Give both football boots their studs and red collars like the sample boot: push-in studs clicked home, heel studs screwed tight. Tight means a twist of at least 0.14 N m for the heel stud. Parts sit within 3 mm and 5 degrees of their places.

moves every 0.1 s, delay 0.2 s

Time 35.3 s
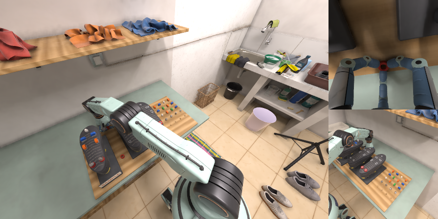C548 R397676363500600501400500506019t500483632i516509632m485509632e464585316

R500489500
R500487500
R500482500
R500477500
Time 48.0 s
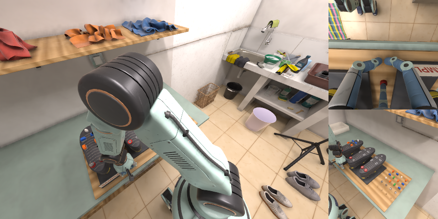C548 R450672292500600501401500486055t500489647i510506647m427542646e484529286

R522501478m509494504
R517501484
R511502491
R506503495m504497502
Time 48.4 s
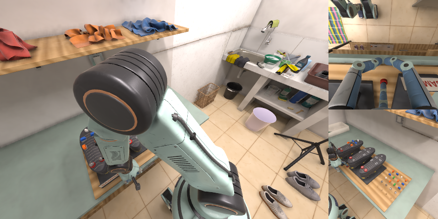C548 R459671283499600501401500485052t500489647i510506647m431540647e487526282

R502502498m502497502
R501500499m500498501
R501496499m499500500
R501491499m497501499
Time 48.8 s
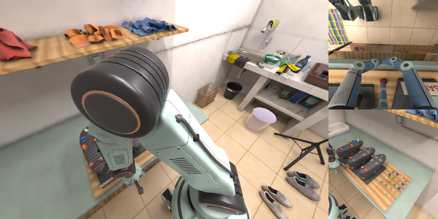C548 R461671282500600501401500485052t500489647i510506647m431540648e487525281

R500488500m498502498
R500491500
hold
hold
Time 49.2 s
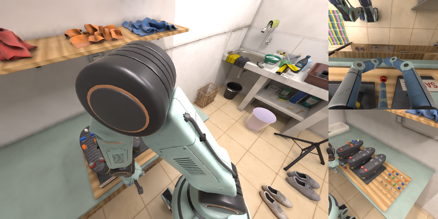C548 R461667281500600501401500486053t500489647i510506647m429540647e491523281

hold
R500499500500499500500t500485497i512507486m511494500
R499497501500498500500t500482491
R497496503500498500500t500482487m510495500
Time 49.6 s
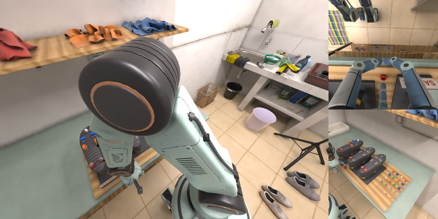C548 R461667281500600500401500485054t500486646i511506644m431539647e491522281

R495495506500498500500t500491489m510495499
R493497510500498500500t500500494m510494500
R491499512500498500500m510494500
R489500513500497501500m511494500
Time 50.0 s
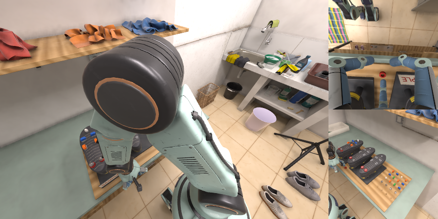C548 R459665284500600500402500482062t500470633i521512633m446531646e492522281

R489501513500497501500t500502500m511494500
R490502514500497500500t500502500m511494500
R489502513500497500500t500502500m511494495
R489503513500497500500t500492505m510494491
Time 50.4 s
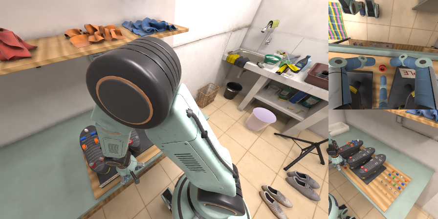C548 R455665290500600500403500477051t500473633i522513633m458524646e491524284

R490504512500498500500t500489506m511493487
R490505512500498500500m510494491
R491507511500498500500m509495495
R494508507500498500500t500509494i493496496m506497499
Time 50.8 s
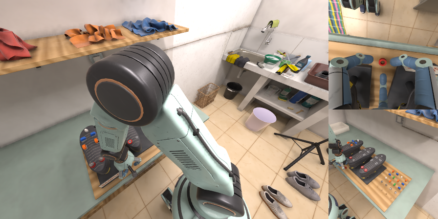C548 R450667295500600500404500474046t500464638i522513633m472516634e488527287

R497507504t500508494i501500500m504498499
R499505501500499501500t500507495i501501500
R500503500i503502502
Rt500505499i498499499m504498498
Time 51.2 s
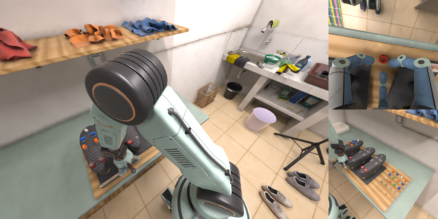C548 R448670297500600499404499472036t500471633i520512632m478513633e485529289

Rt500512495i487493493m513492492
Rt500501500i500499500m500499500
Rt500499501i504502502m496502502
Rt500496503
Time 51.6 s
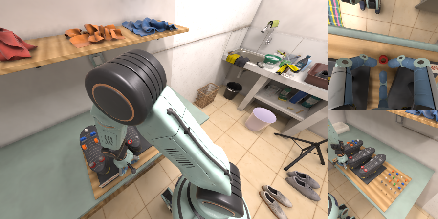C548 R448670297499600499404499471019t500479630i514508629m486508629e485529289

hold
hold
hold
R500506499501500499500
R501511499
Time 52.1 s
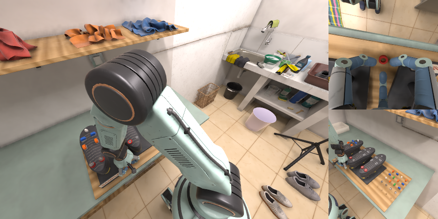C548 R448670297499600499404499471033t500475633i521512632m479512632e485529289

R500512499
R500510500
R500507500
R501505500
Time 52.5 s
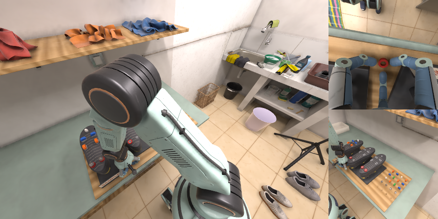C548 R448675297500600500404500471033t500475633i521512632m479512632e482532290

R500503500
hold
hold
Rt500506500i496498500m504498500
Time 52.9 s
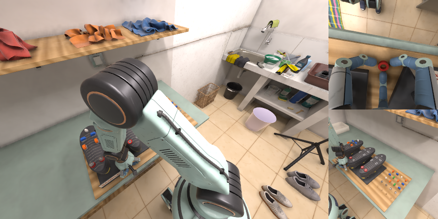C548 R448676297500600500404500471033t500475632i521512632m479512632e481533290

hold
hold
Rt500503501i496498501m504498501
Rt500502501m504498501
Rt500503501i496498501
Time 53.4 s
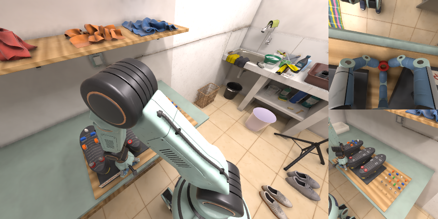C548 R448676297500600500404500471023t500482632i517510632m483510632e481533290

Rt500499499i499499499m501500499
Rt500501498i497498497m503498497
Rt500502498i496498497m504498497
Ri496498498
hold
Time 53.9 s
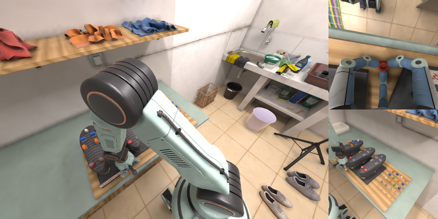C548 R448676297500600500404500471020t500482632i516509632m484509632e481533290

hold
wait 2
R500498500
R500495500
R500493500
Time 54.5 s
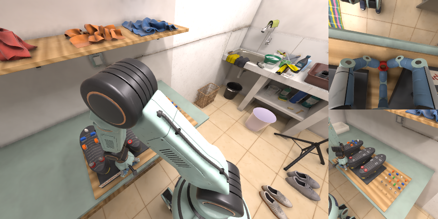C548 R449676297500600500404500471019t500482632i515509632m485509632e481533290

R500492500
R500489500
R500486500
R500482500
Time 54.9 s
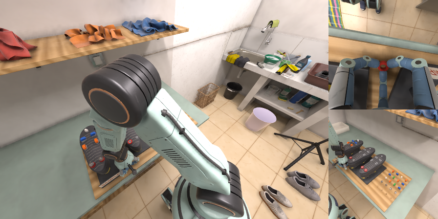C548 R449672297500600500404500471019t500482632i515509632m485509632e484530289

R501478500
R501471501
R501462502
R502454505
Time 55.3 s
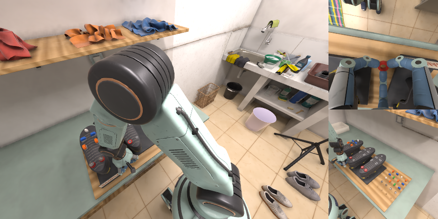C548 R449662297500600500404500471019t500482632i515509632m485509632e491524286

R504450508
R508451515
R513456524i497497499m503497499
R517469533
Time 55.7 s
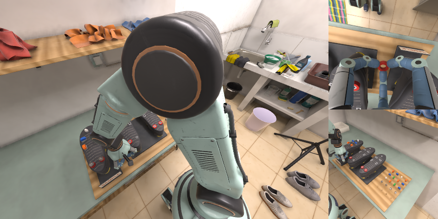C548 R451641301500600500404500471019t500482632i515509632m485509632e508515282

R520486539
R519497539
R515503532
R511505522
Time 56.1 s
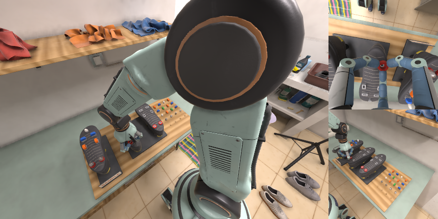C548 R459632317500600500404500471019t500482632i516508632m485508632e516512283

R506505512
R502503505
hold
R500501500
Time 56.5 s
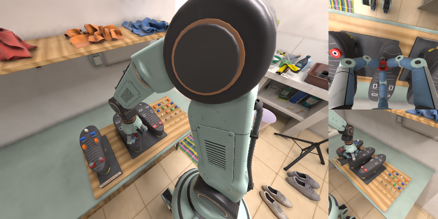C548 R462634323500600500404500471019t500482632i516508632m485508632e515513286

hold
hold
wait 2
Ri496498497
hold
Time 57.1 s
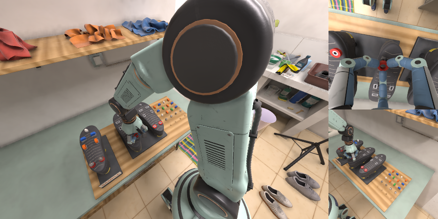C548 R462634323500600500404500471019t500482632i516508632m485508632e515513286

hold
R500501501
R500502501
R500506500
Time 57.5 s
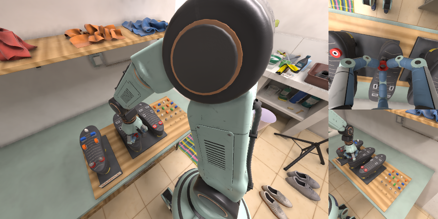C548 R462634323500600500404500471019t500482632i515508632m484508632e515513286

R500509500
R500509500
R500507500
R500505500
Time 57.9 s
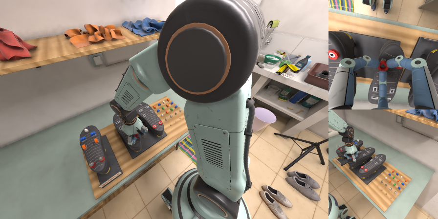C548 R462637323500600500404500471019t500482632i515508632m484508632e513514287

R500504500
hold
hold
Ri498497498
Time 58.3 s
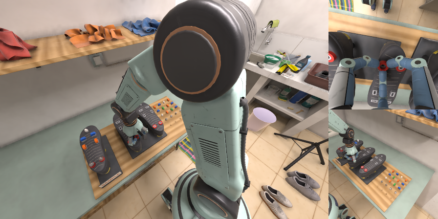C548 R462639323500600500404500471019t500482632i515508632m484508632e512514288

hold
hold
R500501500
R500502500
R500503500
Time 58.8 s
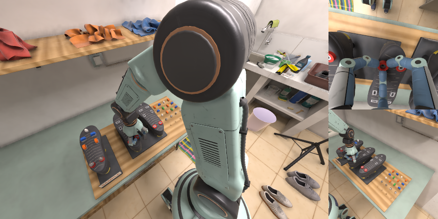C548 R462639323500600500404500471019t500482632i516508632m485508632e512514288

R500503500
hold
hold
hold
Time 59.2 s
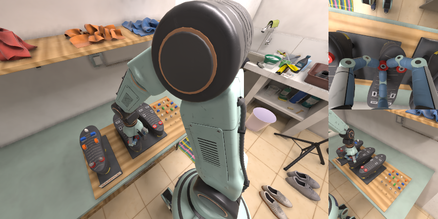C548 R462640323500600500404500471019t500482632i516508632m485508632e512515288

R500499500t500502499i498499499m502499499
Rt500499500i499500500m500499500
R500499500t500498500i502501500m498501500
R500498500t500496500i504502500m496502500
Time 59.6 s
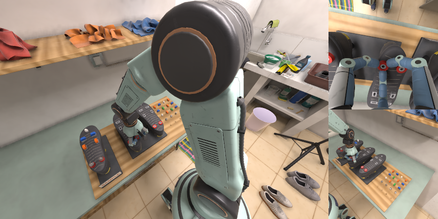C548 R462640323500600500404500471019t500482632i516508632m485508632e512515288

R500497500t500496500i504502500m496503500
R500495500m496503500
R500490500t500498500i502502500
R500486500
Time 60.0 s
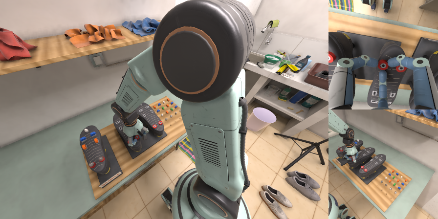C548 R462639323500600500404500471028t500477633i519510632m481510633e512514288

R500485500
R500486500
R500489500
R500492500
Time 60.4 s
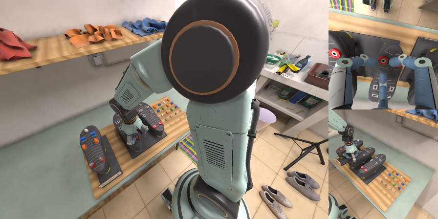C548 R462633323500600500404500471032t500476632i521511632m479511632e516513285

hold
hold
hold
Rt500498502i502502503m498502502
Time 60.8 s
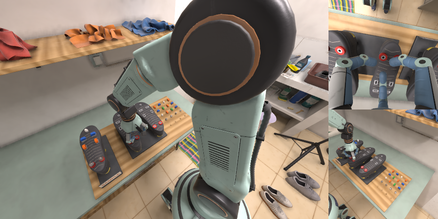C548 R462630323500600500404500471032t500476632i521511632m479511632e517512284

Rt500485511i512508511m488508511
Rt500469515i531518516m470518516
Rt500451512i541524512m459524512
Ri537521504m463521504
Rt500473498i523513498m477513498
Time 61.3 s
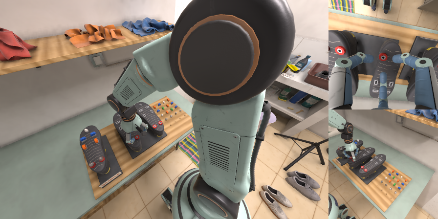C548 R462630323500600500404500471077t500454646i540523646m460523647e517512284

hold
hold
hold
R502499504t500512501i490494500m510494500
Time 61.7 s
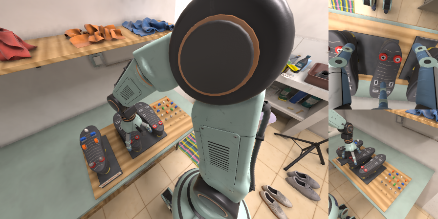C548 R462630323500600500404500471142t500419647i570540647m430540647e517512284

R505499510500501500500t500514500
R510499520500502500500i490495500m509495500
R514500528500502500500t500506499i491495499m508495499
R519500538500502500500t500504500i491495500m509495500
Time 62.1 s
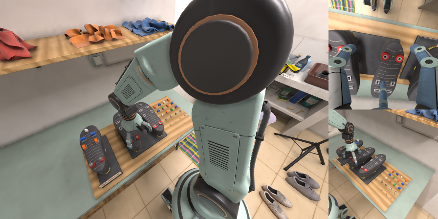C548 R464630327500600500404500472124t500431647i561535647m439535647e517512286

R523500546500503500500t500505500i491495500m509495500
R524500549t500506500i490494500m510495500
R525500551501503500500t500507500i490494500m509495500
R525500551501503499500t500508500i490494500m509495500
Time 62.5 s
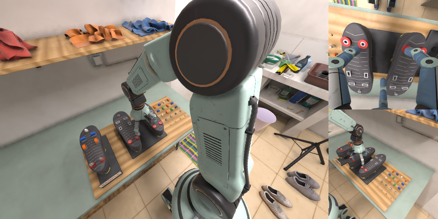C548 R473630344500600499403500476105t500437647i551529647m449530647e517514293

R525500550501503499500t500508500i490494500m510494500
R525500550501503500500t500508500i490494500m510494500
R524502549501503500500t500508500i489494500m510494500
R523509547501503499500t500508500i489494500m511494500
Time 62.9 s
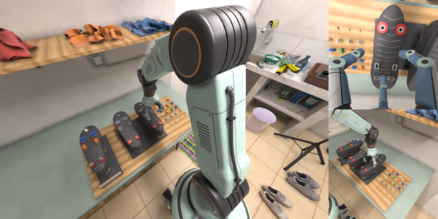C548 R485630366500600499402500480081t500446647i539522647m460523647e518519304

R521519543501503499500t500511500i491495500m510494500
R515535531501502500500t500512500i495497500m505497500
R508547518501502500500t500512500i497498500m504497500
R504552510501502500500t500506499m502499499
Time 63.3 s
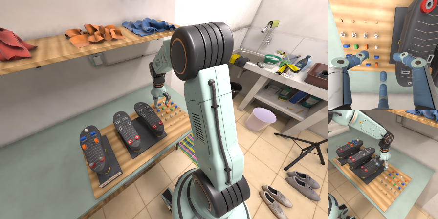C548 R495636385500600499401500485055t500458647i527516647m472516647e518528318

R502550505501502500500t500509497i487492495m514492495
R501542502501502500500t500505500i499500500m501499500
R500531500501502500500t500508498i490494496m510494496
R500520500t500517494i482490490m518489490
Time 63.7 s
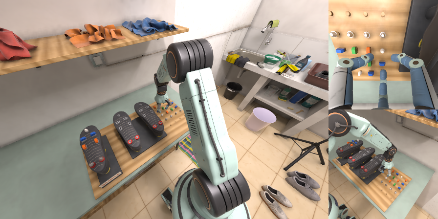C548 R497658390500600499401500487036t500469645i520511645m480512645e515538328

R500510500t500499501i505503501m495503501
hold
hold
hold
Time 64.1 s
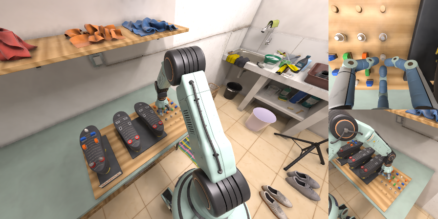C548 R497665390500600500401500489021t500477644i514508642m486508642e514541331

hold
hold
hold
hold
R500508500t500505500i497498500m503498500
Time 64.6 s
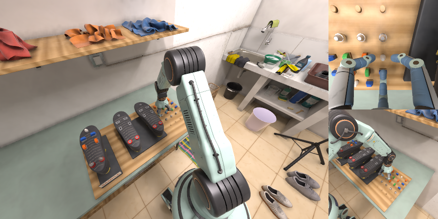C548 R497665390500600500401500489042t500471647i525514646m475514646e514541331

R501515500
R501515500t500505500i497498500m503498500
R501511500t500505500i497498500m504498500
R500506500t500505500i497498500
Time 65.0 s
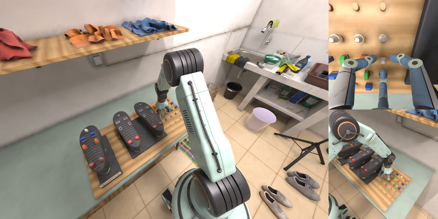C548 R497670390500600500401500489035t500476647i522513646m478513646e513544333

Rt500505500i497498500m504498500
Rt500505500i496498500m504498500
Rt500505500
Rt500505500i496498500m504498500
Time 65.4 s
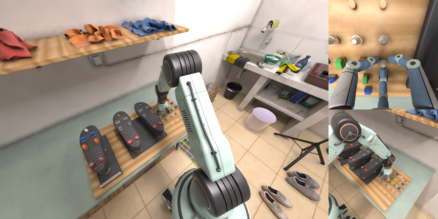C548 R497672390500600500401500489025t500482647i519511646m482511646e513544333

Rt500505500i496498500m504498500
Rt500505500
Rt500500499i496498500m504498500
R500498500t500499499i496498500m504498500
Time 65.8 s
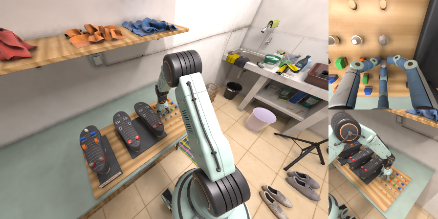C548 R497671390500600500401500489015t500486647i515508646m486508646e513544333

R500496500i496498500m504498500
R500492500t500504499i497498498m503498498
R500488500t500510496i491495494m509495494
R499482500t500514494i485492491m515492491
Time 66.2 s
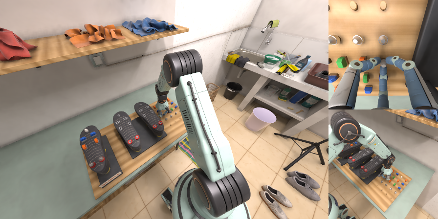C548 R497670390500600500401500489013t500486646i513507647m487507647e514543332

R499475500i485492491m515491491
R497465499t500512494m515491491
R494456497499500500500
R487450494
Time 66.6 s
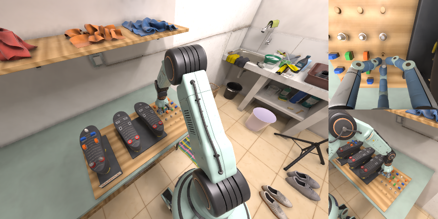C548 R496658389500600500401500489010t500488646i512507646m488507646e515537327

R479447492
R470452488
R462459485
R454468482
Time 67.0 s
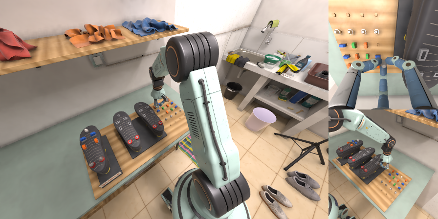C548 R487636386500600500401500489010t500488646i512507646m488507646e515528317

R449479480
R446489478
R444496477
R444500477
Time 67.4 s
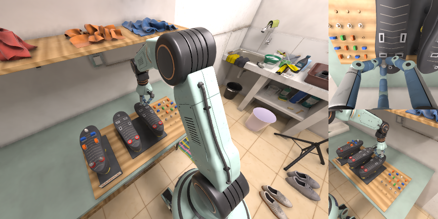C548 R465626378500600500401500489010t500488646i512507646m488507646e508527311

R444502477
R446504478
R451506480
R461509484
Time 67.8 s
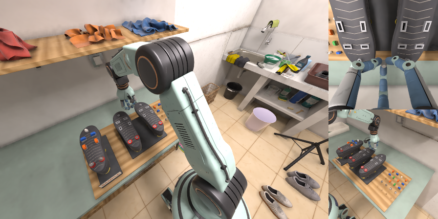C548 R441626368501600500401501489010t500488646i512507646m488507646e497532310

R472511489i484493491m515492491
R484510494
R493508497
hold
